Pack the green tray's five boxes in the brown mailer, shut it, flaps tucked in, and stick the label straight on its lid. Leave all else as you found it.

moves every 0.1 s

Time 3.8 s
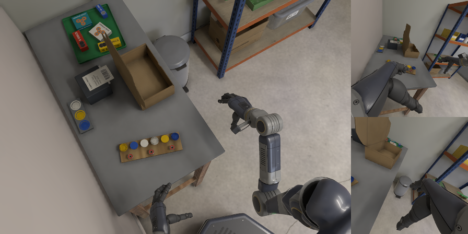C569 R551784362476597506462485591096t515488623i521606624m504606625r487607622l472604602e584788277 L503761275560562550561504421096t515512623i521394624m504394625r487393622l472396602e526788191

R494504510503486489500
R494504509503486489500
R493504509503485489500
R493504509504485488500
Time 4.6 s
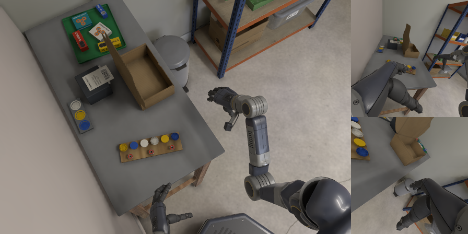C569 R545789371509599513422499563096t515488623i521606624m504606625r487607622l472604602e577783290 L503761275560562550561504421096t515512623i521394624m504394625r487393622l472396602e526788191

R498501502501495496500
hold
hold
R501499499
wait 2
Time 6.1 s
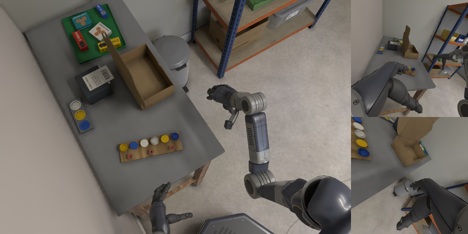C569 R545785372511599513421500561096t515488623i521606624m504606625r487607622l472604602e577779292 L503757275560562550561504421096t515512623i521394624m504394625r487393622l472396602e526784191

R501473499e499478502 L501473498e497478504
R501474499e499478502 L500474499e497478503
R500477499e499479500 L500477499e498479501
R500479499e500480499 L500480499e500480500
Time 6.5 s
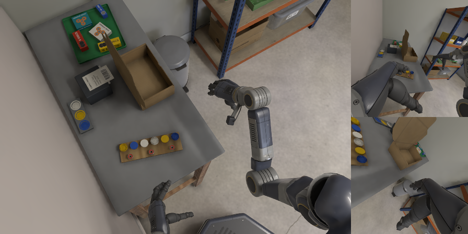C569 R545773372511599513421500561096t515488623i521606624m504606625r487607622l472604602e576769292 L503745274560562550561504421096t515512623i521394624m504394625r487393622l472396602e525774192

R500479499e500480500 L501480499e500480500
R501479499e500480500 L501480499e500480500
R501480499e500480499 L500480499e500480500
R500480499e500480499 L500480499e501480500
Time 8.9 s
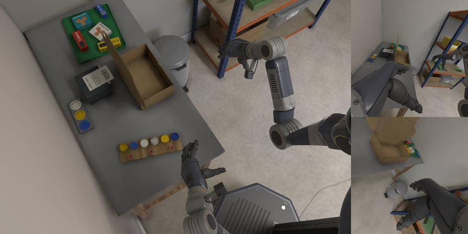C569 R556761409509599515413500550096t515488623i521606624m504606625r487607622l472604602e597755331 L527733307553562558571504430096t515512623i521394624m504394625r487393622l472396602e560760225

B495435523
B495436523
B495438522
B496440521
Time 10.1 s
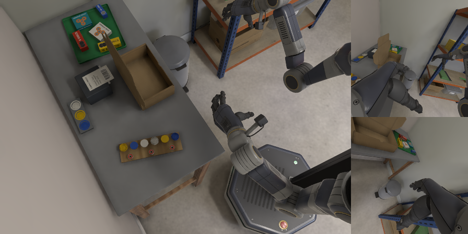C569 R563761455506599516407500536096t515488623i521606624m504606625r487607622l472604602e616755386 L550733350543562565581504442096t515512623i521394624m504394625r487393622l472396602e596760275

B499493502
B501496503
B503493508
B506486514
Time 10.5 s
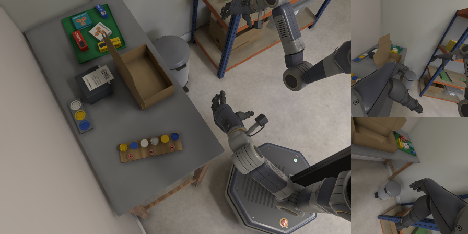C569 R561760455506598516406500534096t515488623i521606624m504606625r487607622l472604602e615755388 L549733350542562566582504443096t515512623i521394624m504394625r487393622l472396602e597760277

B509478521
B512470528
B514464534
B517459539
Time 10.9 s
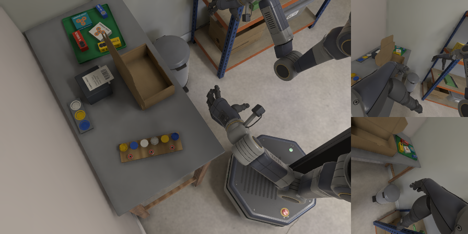C569 R547761463505599516403500526096t515488623i521606624m504606625r487607622l472604602e608755399 L545733357536562570587504451096t515512623i521394624m504394625r487393622l472396602e599760287

B519455544
B521450549
B523446553
B525443556
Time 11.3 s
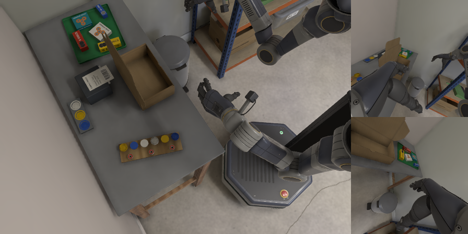C569 R522761470502599517401500510096t515488623i521606624m504606625r487607622l472604602e593755416 L537733365525562574594504465096t515512623i521394624m504394625r487393622l472396602e600760304

B527440558
B527438561
B528437562
B528437562
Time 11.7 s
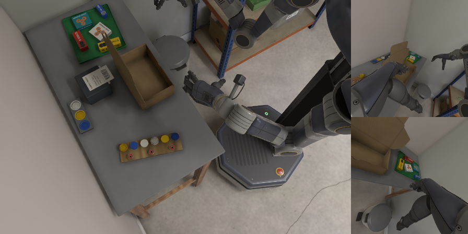C569 R490761475499599517400500491096t515488623i521606624m504606625r487607622l472604602e570755435 L524733375511562578598504483096t515512623i521394624m504394625r487393622l472396602e599760325

B528437562
B527438561
B526440559
B525442556
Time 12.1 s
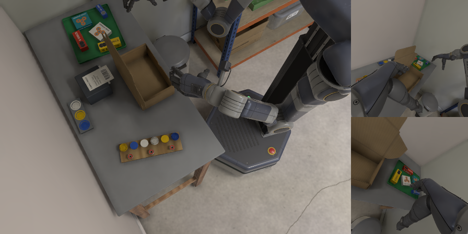C569 R459761473496599516404500473096t515488623i521606624m504606625r487607622l472604602e545755449 L511733381496562578600504502096t515512623i521394624m504394625r487393622l472396602e593760347

B524446553
B522450549
B519455545
B517459540
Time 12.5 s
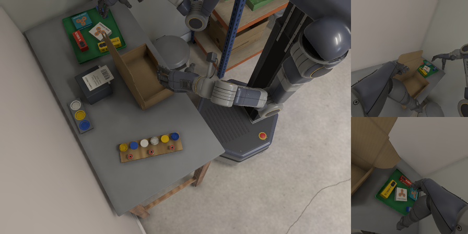C569 R434761468494599516409501459096t515488623i521606624m504606625r487607622l472604602e522755456 L499733384485562577599504516096t515512623i521394624m504394625r487393622l472396602e585760363

B514465534
B511471527
B509478521
B506485515
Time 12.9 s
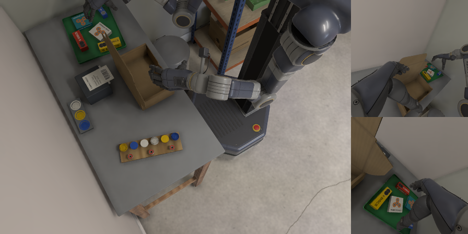C569 R421761464492599515412500452096t515488623i521606624m504606625r487607622l472604602e508755459 L493733385479562575597504524096t515512623i521394624m504394625r487393622l472396602e580760372

B503492509
hold
hold
hold
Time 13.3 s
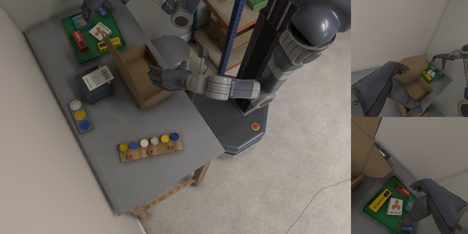C569 R421761462492599515413500451096t515488623i521606624m504606625r487607622l472604602e506755459 L493733385478562575597504525096t515512623i521394624m504394625r487393622l472396602e579760373

hold
hold
R487511510t500501500r500496500l500497502 L506500491
R474522519t500510503i500495502m500497501 L512499482
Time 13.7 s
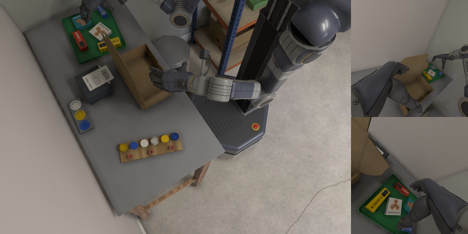C569 R418763464492599515413500451096t515488623i521606624m504606625r487606622l472604602e505754460 L494733384478562575597504525096t515512623i521394624m504394625r487393622l472396602e579760373

R470526523t500503501i500497501m500497500r500497500l500498501 L514499479
R469526523t500512502i500496501r500499500 L514500479
R469526524t500521503i500491502m500495500 L514500479
R469525524t500497499i500499500m500499500 L513500479
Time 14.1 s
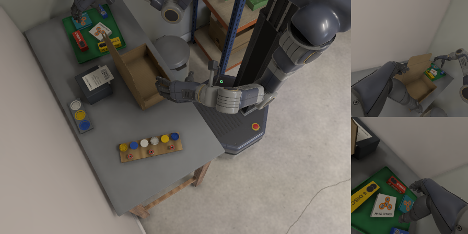C569 R402777475493599515413501451079t515505627i521598626m504602626r488603622l472600605e498751462 L500733373478562575597504525096t515512623i521394624m504394625r487393622l472396602e580760372

R469525523i500502500m500499500l500502499 L513499479
R469525523 L513499481
R469525523t500494499 L508500488
R472523522500501502500
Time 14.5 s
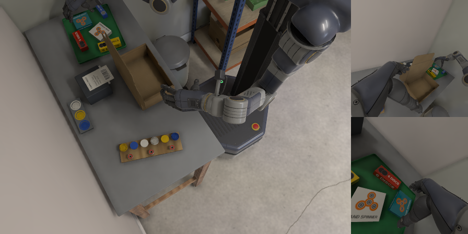C569 R388788485493599515413501452095t515491624i521602626m504602626r488603622l472602604e487743468 L504733367478562575597505525096t515512623i521394624m504394625r487393622l472396602e579760371

R483514514 L502500500
hold
R501499500501500501500
hold
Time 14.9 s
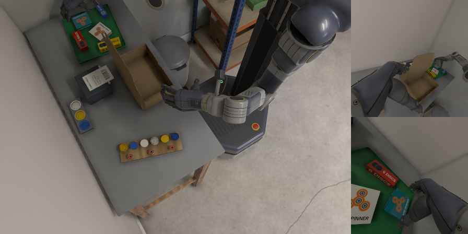C569 R385791487492599515412500452095t515492624i521602626m504602626r488603622l472602604e483740470 L504733367478562575597504525096t515512623i521394624m504394625r487393622l472396602e579760371

R501498499
hold
hold
L501499500
R501498499
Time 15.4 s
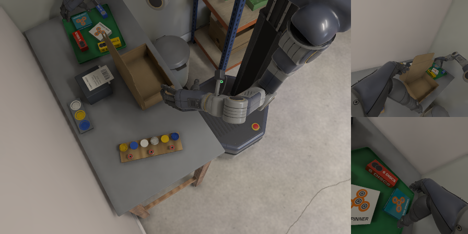C569 R385791487492598515412500452095t515492624i521602626m504602626r488603622l472602604e483740470 L504733367478562575597504525096t515512623i521394624m504394625r487393622l472396602e579760371

hold
hold
hold
R502510500
R503522500
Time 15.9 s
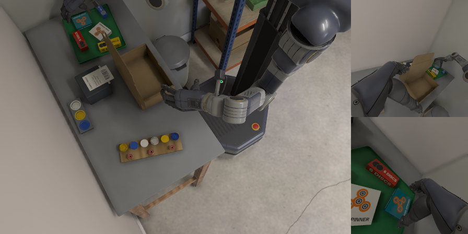C569 R385794487492598515412500452095t515492624i521602626m504602626r488603622l472602604e483740470 L504733367478562575597504525096t515512623i521394624m504394625r487393622l472396602e579760371

R504525500
R503521500
R502512500
R501503500
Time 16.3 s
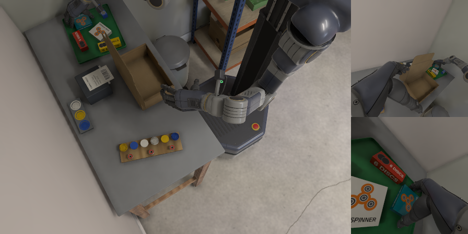C569 R385802487492598515412500452095t515492624i521602626m504602626r488603622l472602604e484740471 L504733367478562575597504525096t515512623i521394624m504394625r487393622l472396602e579760371

hold
Rt500504500i500496500m500496500r500496500l500497502
Rt500512500i500489500m500489500r500488500l500491504
Rt500512500i500489500m500488500r500488500l500491504
Rt500501500i500501500m500500499r500495500l500496502
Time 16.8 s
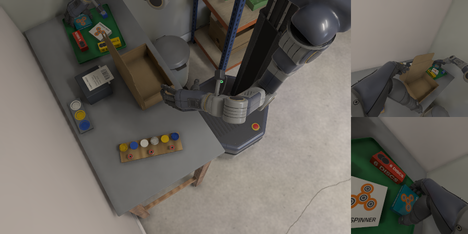C569 R385802487492598515412500452076t515501624i521592626m504593626r488593622l472594607e484740471 L504733367478562575597504525096t515512623i521394624m504394625r487393622l472396602e579760371

Rt500505501i500499500m500500499r500497500l500497501
Rt500510501i500496500m500499500
Rt500513500i500492500m500495500
Ri500495500l500498501
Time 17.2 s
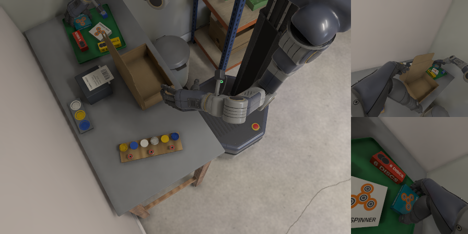C569 R385802487492598515412500452074t515503625i521592626m504592625r487592622l472591608e484740471 L504733367478562575597504525096t515512623i521394624m504394625r487393622l472396602e579760371

Rt500510500i500495500
Rt500511500i500494500m500496500l500497501
Ri500493500
Rr500498500
hold
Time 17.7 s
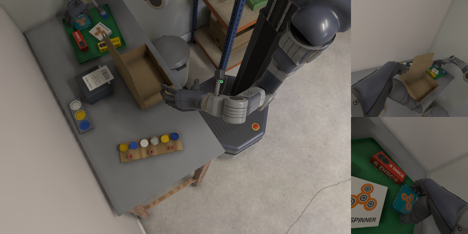C569 R385802487492598515412500452072t516504625i521591625m504591625r487591622l472588609e484740471 L504733367478562575597504525096t515512623i521394624m504394625r487393622l472396602e579760371

hold
R502498500
hold
hold
hold
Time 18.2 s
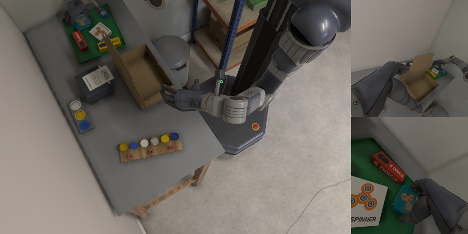C569 R385802487492598515412500452072t516504625i521591625m504591625r487591622l472588609e484740471 L504733367478562575597504525096t515512623i521394624m504394625r487393622l472396602e579760371

R504481499
R509464497
R523461491
R536468484t499511500r500498500
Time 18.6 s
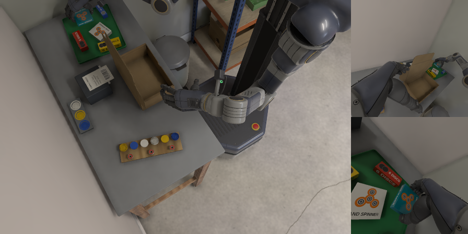C569 R392789484491598515412500452072t516504625i521591625m504591625r487591622l472588609e488745468 L504733367478562575597504525096t515512623i521394624m504394625r487393622l472396602e579760371

R543476479
R545482476
R545487474
R544489472500499499500
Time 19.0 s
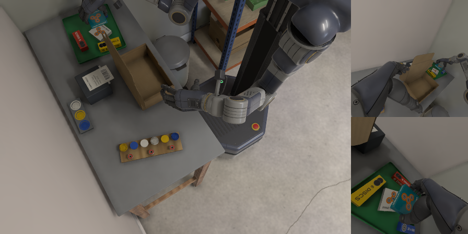C569 R411781474491598516412499452072t515504625i521591625m504591625r487591622l472588609e505755463 L504733367478562575597504525096t515512623i521394624m504394625r487393622l472396602e579760371

R544491470
R543493468
R541495466
R540495465
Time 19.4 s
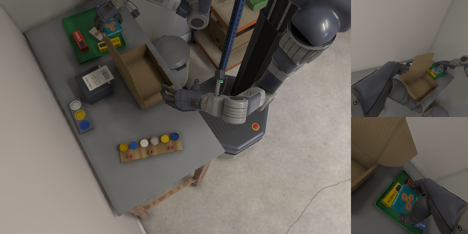C569 R430779460491598516413500451072t515504625i521591625m504591625r487591622l472588609e523760462 L504733367478562575597504525096t515512623i521394624m504394625r487393622l472396602e579760371

R538496463
R536498461499499499500
R534499460
R533500459500499500500
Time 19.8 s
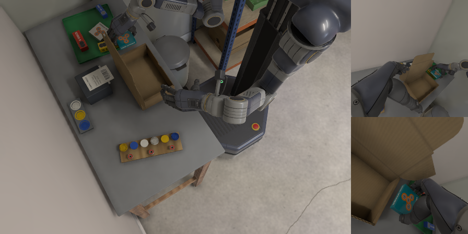C569 R445778443491598515413500451072t515504625i521591625m504591625r487591622l472588609e537761466 L504733367478562575597504525096t515512623i521394624m504394625r487393622l472396602e579760371

R531501458
R529502456500498500500
R526503455500497500500
R523505458
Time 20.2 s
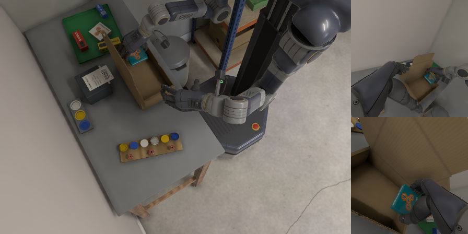C569 R458779424490598515415500448072t515504625i521591625m504591625r487591622l472588609e543760471 L504733367478562575597504525096t515512623i521394624m504394625r487393622l472396602e579760371

R514503474499499499500
R505500491499499499500
hold
hold
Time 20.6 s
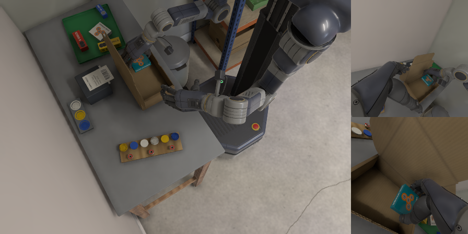C569 R460780420491599515415500447072t515504625i521591625m504591625r487591622l472588609e542761471 L504733367478562575597504525096t515512623i521394624m504394625r487393622l472396602e579760371

hold
hold
R500500501
hold
R500500501
